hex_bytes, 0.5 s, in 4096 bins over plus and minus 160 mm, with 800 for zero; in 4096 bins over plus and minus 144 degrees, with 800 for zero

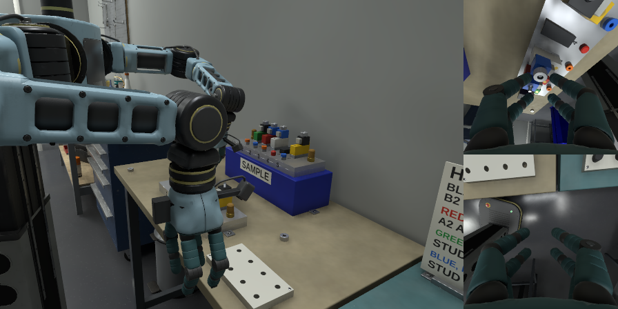R -47 297 383, 0 100 0, 47 0 -88, 32, tips 19 -24 131, 19 24 131, -19 24 131, -19 -24 131. L -74 316 889, -31 93 20, -55 0 -84, 25, tips 19 21 131, 19 -21 131, -19 -20 131, -19 20 131. Base. Camera 1288, 1 30 95, 100 -2 0

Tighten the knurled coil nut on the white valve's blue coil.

800800800800800800B7F8008008008008008008008008008008008008618AD7D66AC8024B2C5B800800800800800800800800800800810800800800800
